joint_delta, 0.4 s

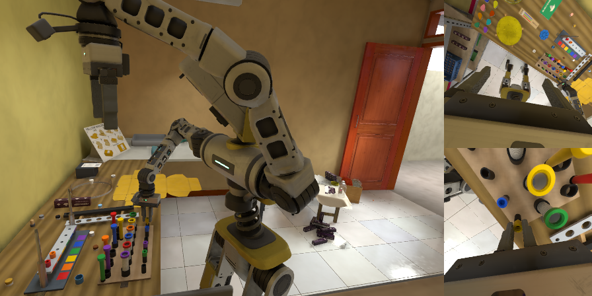R joints 78 102 -122 123 65 -52 -23, 211 -425 55, 0 0 -100, 79 -62 0, 18. L joints 150 -1 -137 44 -21 111 -149, 440 77 611, 0 0 -100, 0 -100 0, 110. Torso joints 461. Base. Camera 515 575 693, -55 -79 -27, -83 55 7

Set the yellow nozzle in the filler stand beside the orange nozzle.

R533559660562614332445494 L498499500497500501499500 B500500500
